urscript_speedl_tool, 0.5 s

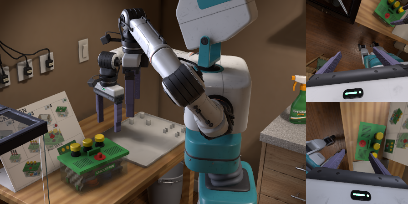R -155 790 1598, -1 100 0, -68 -1 74, 97. L -49 563 1281, 0 100 0, 9 0 100, 128. Base. Camera 1063, 1 40 92, 100 -2 0

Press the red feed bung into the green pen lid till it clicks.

speedl(in_tool([-0.008, -0.014, -0.009, 0.01, 0.01, 0.00]), a=5) # right
rq_move(0) # right
speedl(in_tool([0.000, 0.000, 0.000, 0.00, 0.00, 0.00]), a=5) # left
rq_move(0) # left
set_base([0.000, 0.000, 0.000])
